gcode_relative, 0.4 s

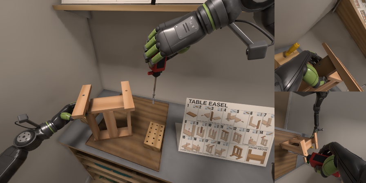R 415 -158 505, 69 8 -72, -20 98 -8, 36, tips 15 22 124, 22 73 125, 4 72 125, -12 70 122, -27 68 109. L 514 138 252, -1 -100 0, -100 1 -2, 53, tips 15 -13 124, 22 -81 125, 4 -82 125, -12 -82 122, -27 -77 109. Base. Head -13 38. Camera 107 -19 639, 77 -17 -61, -22 -98 0

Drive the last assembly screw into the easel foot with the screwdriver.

T1 G91 G1 X42.0 Y44.8 Z32.9 A0.2 B0.4 C-6.3 S20.7
T2 G91 G1 X-0.1 Y0.4 Z0.0 A0.0 B0.0 C0.0 S38.3
